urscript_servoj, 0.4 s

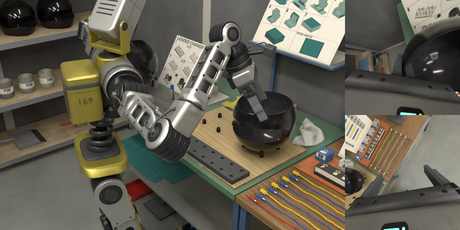R joints 159 89 -111 113 -95 115 -134, 338 -474 486, 43 -25 -87, -50 -86 0, 110. L joints 66 96 -81 46 116 -42 -75, 316 834 256, 53 39 -76, -14 -84 -53, 6. Torso joints 473. Base. Camera -184 -1278 954, 29 84 -47, 94 -33 -2
servoj([2.7742, 1.5554, -1.9391, 1.9672, -1.6625, 2.0070, -2.3323]) # right
rq_move(0) # right
servoj([1.1604, 1.6760, -1.4189, 0.8047, 2.0270, -0.7330, -1.3121]) # left
rq_move(242) # left
set_torso([0.473])
set_base([0.000, 0.000, 0.0000])

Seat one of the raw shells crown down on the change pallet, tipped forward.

servoj([2.7741, 1.5550, -1.9391, 1.9678, -1.6622, 2.0070, -2.3314]) # right
servoj([1.1580, 1.6798, -1.4309, 0.8116, 2.0436, -0.7161, -1.3180]) # left
rq_move(186) # left
set_base([0.000, 0.000, -0.0006])
